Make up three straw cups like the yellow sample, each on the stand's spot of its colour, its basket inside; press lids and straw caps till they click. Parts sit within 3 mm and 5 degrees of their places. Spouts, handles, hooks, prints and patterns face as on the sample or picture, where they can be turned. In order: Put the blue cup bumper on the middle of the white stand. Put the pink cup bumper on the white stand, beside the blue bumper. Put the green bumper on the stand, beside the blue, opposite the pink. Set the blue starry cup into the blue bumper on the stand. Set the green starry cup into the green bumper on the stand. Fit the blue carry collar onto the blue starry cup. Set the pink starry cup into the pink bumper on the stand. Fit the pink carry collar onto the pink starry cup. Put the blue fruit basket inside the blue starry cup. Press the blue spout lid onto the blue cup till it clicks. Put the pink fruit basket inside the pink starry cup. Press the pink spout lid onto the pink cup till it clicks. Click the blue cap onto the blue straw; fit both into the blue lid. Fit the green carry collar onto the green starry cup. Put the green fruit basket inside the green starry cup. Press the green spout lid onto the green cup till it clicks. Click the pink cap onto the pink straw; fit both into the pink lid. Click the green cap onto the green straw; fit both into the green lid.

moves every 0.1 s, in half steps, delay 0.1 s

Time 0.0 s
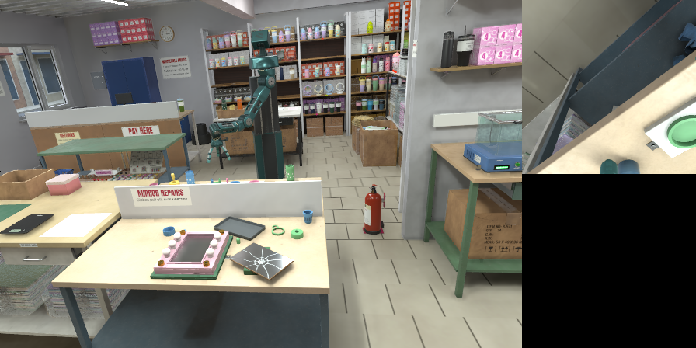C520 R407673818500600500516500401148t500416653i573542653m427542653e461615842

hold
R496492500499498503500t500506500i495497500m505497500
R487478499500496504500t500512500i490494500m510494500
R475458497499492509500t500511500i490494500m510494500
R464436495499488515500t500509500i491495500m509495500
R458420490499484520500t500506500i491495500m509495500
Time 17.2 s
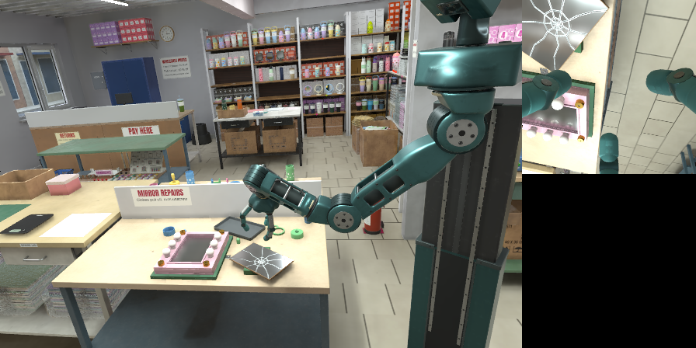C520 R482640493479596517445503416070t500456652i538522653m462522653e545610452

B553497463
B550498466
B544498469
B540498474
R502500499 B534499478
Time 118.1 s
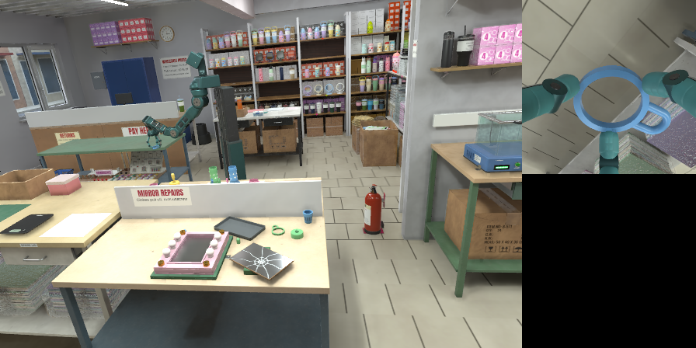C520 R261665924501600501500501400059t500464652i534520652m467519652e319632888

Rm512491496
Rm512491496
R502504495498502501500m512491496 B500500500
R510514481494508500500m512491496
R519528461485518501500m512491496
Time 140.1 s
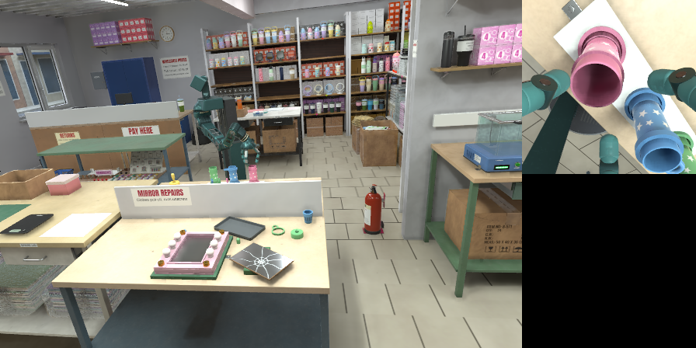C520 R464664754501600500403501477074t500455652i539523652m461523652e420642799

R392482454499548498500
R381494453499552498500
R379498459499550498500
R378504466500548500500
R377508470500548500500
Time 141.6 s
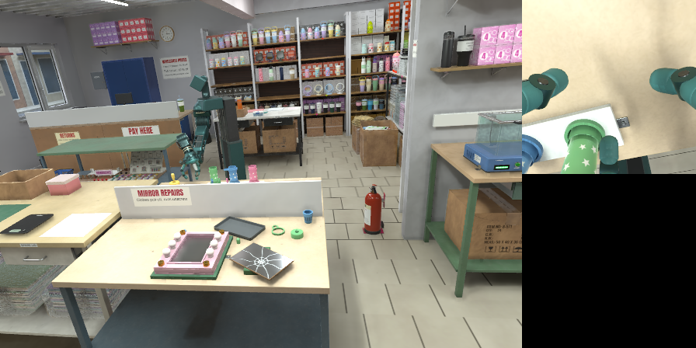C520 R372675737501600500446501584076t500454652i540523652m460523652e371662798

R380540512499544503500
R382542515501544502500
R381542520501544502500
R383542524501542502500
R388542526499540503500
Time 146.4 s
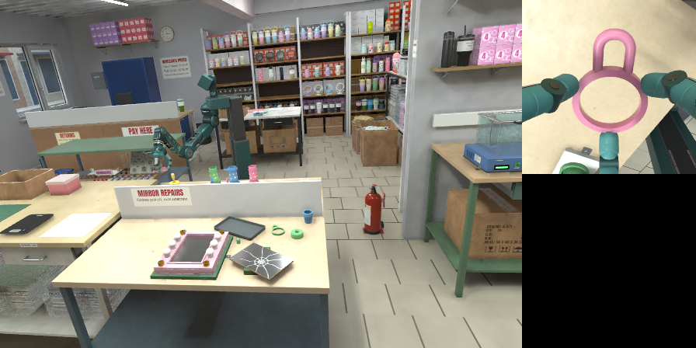C520 R320665765500600500522500598059t500463652i533519652m467519652e349656816

B435505426
B432505424
B431505424
B432505426
B436504429
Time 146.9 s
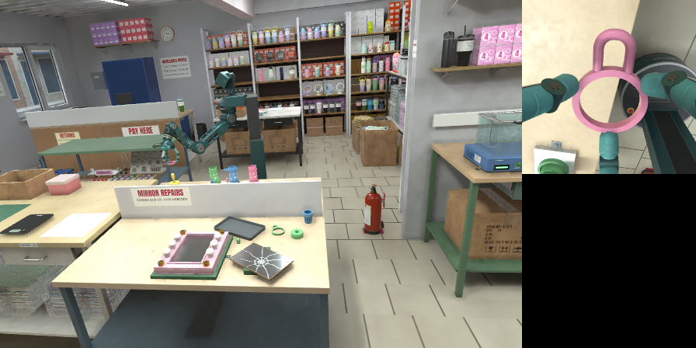C520 R326665801500600500548500588059t500463652i533519652m467519652e367656841

B442504436
B450503444
B458502454
R497502499 B469502467
B480501478
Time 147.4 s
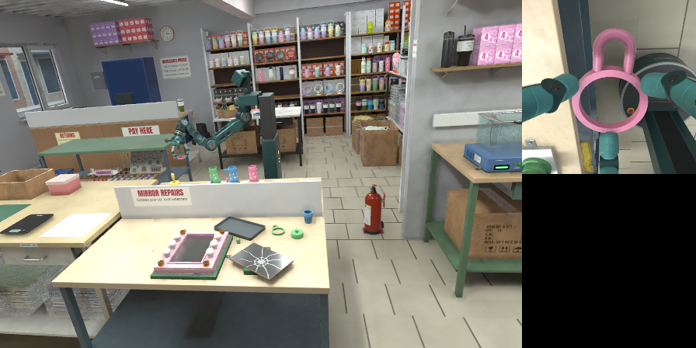C520 R337665826500600500565500576059t500463652i533519652m467519652e387656858

R497502497 B491501490
hold
hold
hold
hold
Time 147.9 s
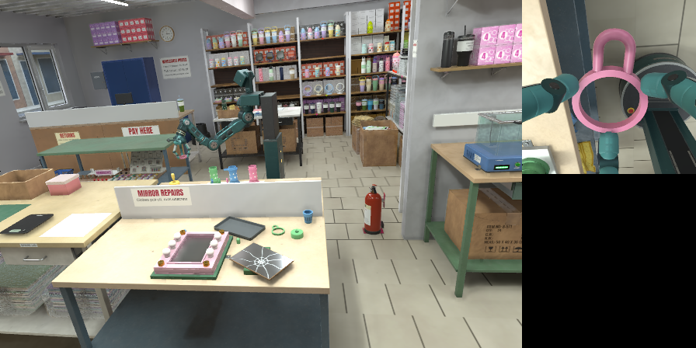C520 R339665829500600500567500574059t500463652i533519652m467519652e392656860

hold
hold
hold
B500500500
B497500500
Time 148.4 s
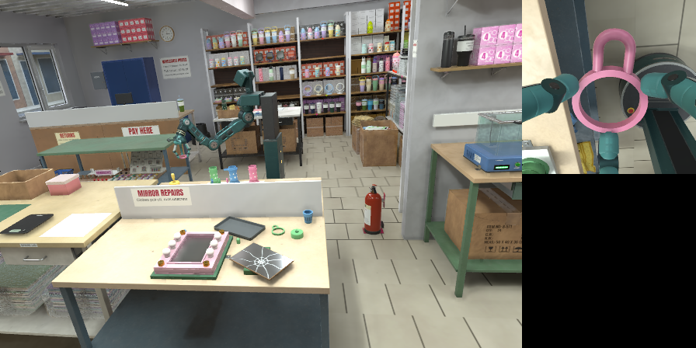C520 R339665829500600500567500574059t500463652i533519652m467519652e392656860

B490500499
B481500498
B473500498
Rm512491496 B466500498
Rm512491496 B459500497
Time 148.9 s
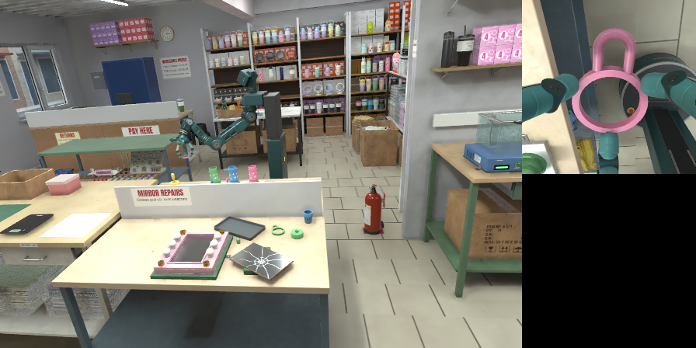C520 R346665830500600500569500573059t500463652i533519652m467519652e398656860

Rm512491496 B452500496
Rm512491496 B447500494
Rm512491496 B441500492
Rm512491496 B436500490
Rm512491496 B432500490
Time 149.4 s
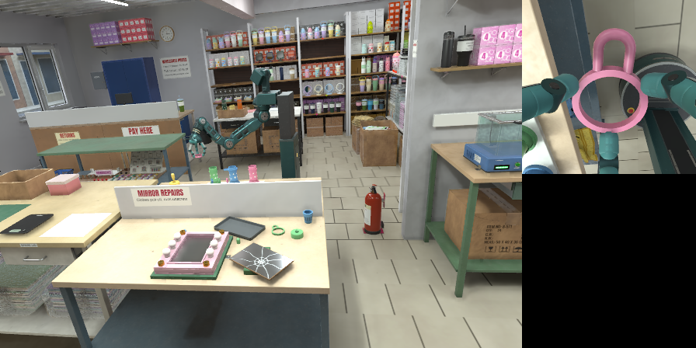C520 R371665826500600500570500571059t500463652i533519652m467519652e422656856

Rm512491496 B430500489
Rm512491496 B428500488
Rm512491496 B426501487
Rm512491496 B426501486
Rm512491496 B427501487
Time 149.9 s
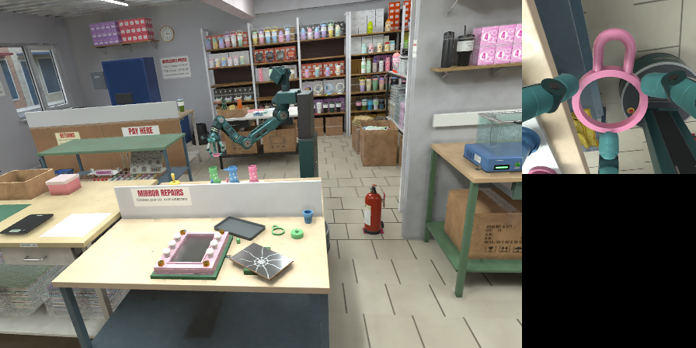C520 R406665822500600500573500568059t500463652i533519652m467519652e457656849

Rm512491496 B428500489
Rm512491496 B430500489
Rm512491496 B434500488
Rm512491496 B438501488
Rm512491496 B443501489
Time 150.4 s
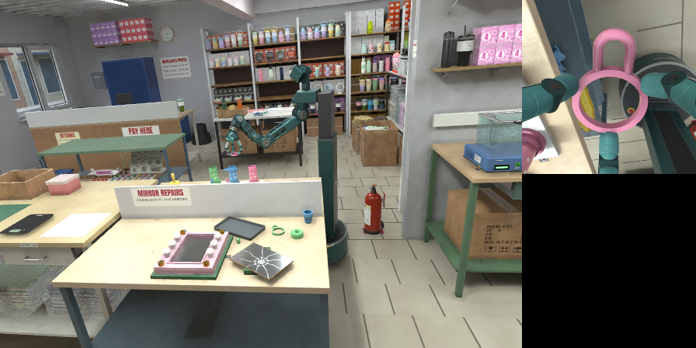C520 R439665816500600500576500565059t500463652i533519652m467519652e492656841

Rm512491496 B449500492
Rm512491496 B454500494
Rm512491496 B461500493
Rm512491496 B469500493
Ri487492496m512491496 B476500496
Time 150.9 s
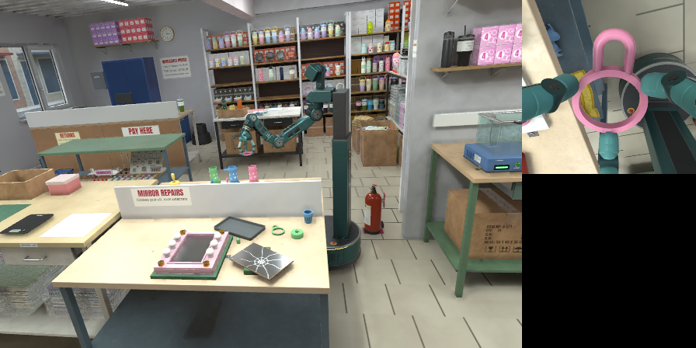C520 R461665811500600500578500563059t500463652i533519652m467519652e516656834

Rm512491496 B484500497
Ri487492496m512491496 B492500498
Rm512491496
Rm512491496
Rm512491496
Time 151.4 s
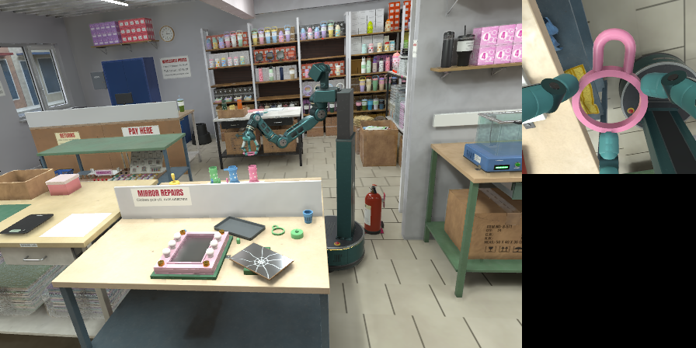C520 R466665810500600500578500562059t500463652i533519652m467519652e522656832

Rm512491496
Rm512491496
Rm512491496
Rm512491496
Rm512491496
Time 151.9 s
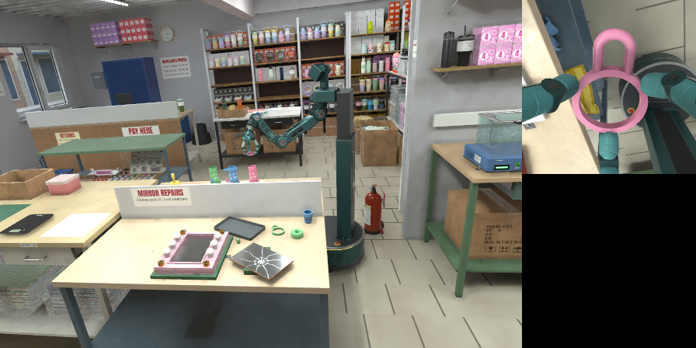C520 R466665810500600500578500562059t500463652i533519652m467519652e522656832

Rm512491496
Rm512491496
R500498496m512491496
R501498480500496500500m512491496
R502494456500492500500m512490496
R506492427500486500500m512490496
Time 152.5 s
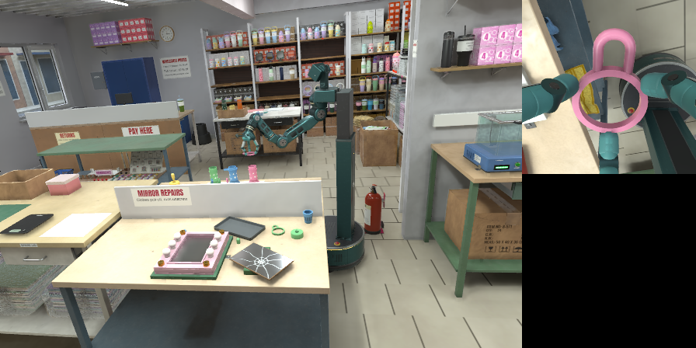C520 R465665809500600500578500563059t500463652i533519652m467519652e522655831

R508488403500482500500m512490496
R508486388500480500500m511490496
R507486384500482500500m511490496
R506490382500482500500m511490496
R507494384499482503500m511490496
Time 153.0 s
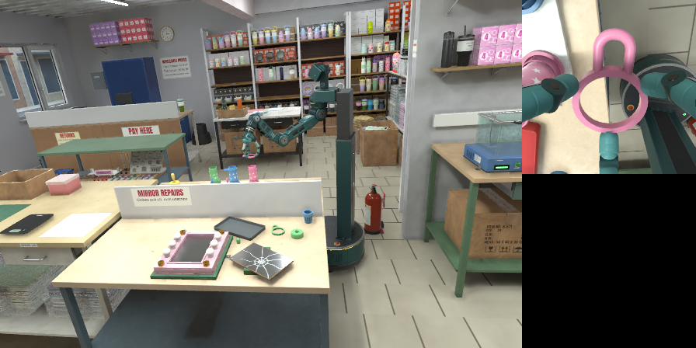C520 R467662784500600501567499574059t500463652i533519652m467519652e523648818

R507502390499484503500m511490496
R507512405498486501500m511490497
R504518432500490500500m511490497
R501520459498494501500m511490496
R500512483m512490496
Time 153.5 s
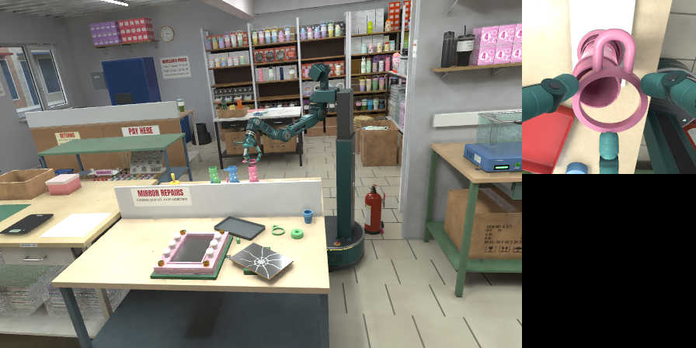C520 R469663758500600501557499582059t500463652i533519652m467519652e527637805

Rm512490496
Rm511490496
Rm511490496
R500502500m511490496
R503510501m511490496
